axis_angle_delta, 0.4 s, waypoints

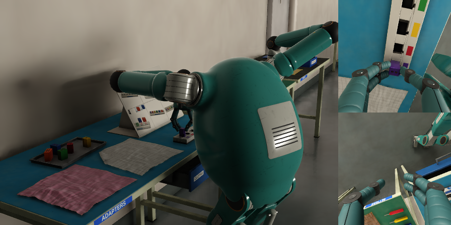R 249 -472 980, -1 0 -100, -2 100 0, 40, tips 0 -29 145, 12 28 146, -12 28 146. L 346 12 863, -1 5 -100, -86 -51 -1, 18, tips 0 18 145, 12 -16 146, -12 -18 147. Base. Camera -1154 1159 1481, 78 -56 -28, -59 -81 -2

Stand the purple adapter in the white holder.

right position: 0.0 0.0 0.0; rotation: -0.60 0.80 0.08 0.8; gripper: 4.0; thumb: 0.0 0.0 0.0; index: 0.0 0.0 0.0; middle: 0.0 0.0 0.0
left position: 0.0 0.0 -1.3; gripper: 0.3; thumb: 0.0 -0.7 -0.2; index: 0.0 0.3 -0.1; middle: 0.0 0.9 -0.3
base: 0.0 0.0 0.0
